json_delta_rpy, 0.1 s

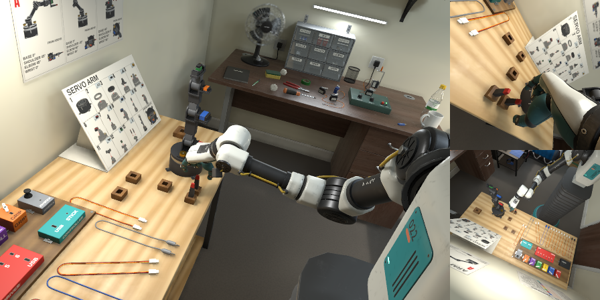R 488 -505 87, 1 -34 -94, 100 3 0, 45, tips 15 6 124, 15 89 126, 6 44 74, -10 41 66, -22 39 59. Base. Camera 263 329 758, 15 -82 -55, -94 -29 17

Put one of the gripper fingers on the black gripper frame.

{"arm": {"position": {"x": 0.8, "y": 0.2, "z": -7.4}, "rotation": {"roll": -0.4, "pitch": -0.2, "yaw": 0.5}, "grip": 0.30, "thumb": {"thumb_x": 0.0, "thumb_y": 2.3, "thumb_z": 0.1}, "index": {"index_x": 0.0, "index_y": -2.5, "index_z": 0.8}}}
